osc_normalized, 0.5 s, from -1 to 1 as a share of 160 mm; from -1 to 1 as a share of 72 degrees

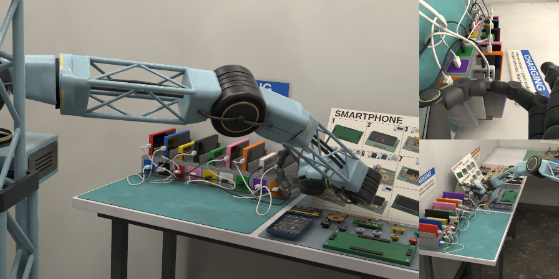R 694 -568 100, 67 75 -4, 8 -1 100, 5, tips 0 -16 159, 30 94 176, 0 12 160, -30 95 176. Camera -938 -542 495, 97 10 -20, 12 -99 5

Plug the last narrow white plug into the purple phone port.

[0.007, -0.002, 0.001, 0.000, 0.000, 0.000, 0.99, 0.000, -0.037, 0.033, 0.000, 0.000, 0.000, 0.000, 0.061, 0.044, 0.000, 0.000, 0.000]
